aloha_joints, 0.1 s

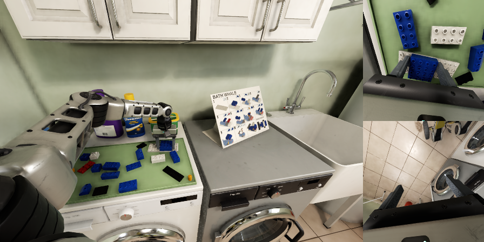R joints -10 107 31 135 -64 92 -129, 279 -292 1087, 0 0 -100, 0 100 0, 110. L joints 93 55 -115 65 101 -70 45, 507 439 882, 0 0 -100, -60 80 0, 68. Torso joints 431. Base. Head 36 29. Camera 114 53 1332, 71 52 -48, 59 -81 0
[1.616, 0.965, -2.004, 1.140, 1.768, -1.226, 0.783, 0.62, -0.178, 1.862, 0.541, 2.348, -1.119, 1.611, -2.249, 1.00, 0.431, 0.000, 0.000, 0.000, 0.628, 0.499]

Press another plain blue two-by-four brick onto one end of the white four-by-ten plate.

[1.615, 0.965, -2.003, 1.139, 1.768, -1.225, 0.783, 0.70, -0.178, 1.862, 0.541, 2.348, -1.120, 1.610, -2.249, 1.00, 0.431, 0.000, 0.000, 0.000, 0.627, 0.499]
